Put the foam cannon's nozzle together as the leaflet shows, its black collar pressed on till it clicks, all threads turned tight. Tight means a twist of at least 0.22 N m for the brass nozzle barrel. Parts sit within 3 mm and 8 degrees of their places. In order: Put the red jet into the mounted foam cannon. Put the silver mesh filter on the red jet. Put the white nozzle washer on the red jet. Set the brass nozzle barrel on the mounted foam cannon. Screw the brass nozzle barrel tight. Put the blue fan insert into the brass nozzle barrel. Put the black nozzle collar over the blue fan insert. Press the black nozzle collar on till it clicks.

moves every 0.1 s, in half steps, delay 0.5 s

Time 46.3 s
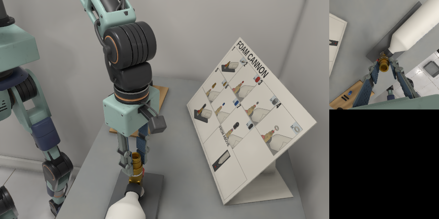C537 R489620357500600500439500421034e438512418

R501500502500490500500
R501500502500448500500
R500500500500408500500
R499500498500394500500
R500500500500390500500
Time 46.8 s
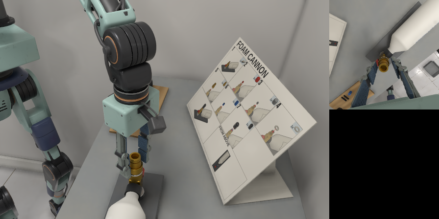C537 R489620356500600500439500421048e438512418

R500500500500388500500
R500500500500390500500
R500500500502390499500
R500500500502390499500
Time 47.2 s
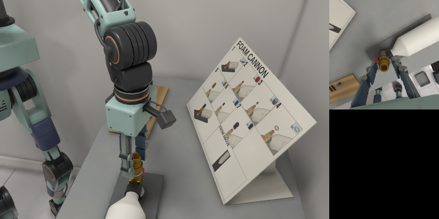C537 R489620356500600500481500402048e436511415

R500500500499388498500
R500498500499390498500
R498498501500390500500
R500500500500390500500
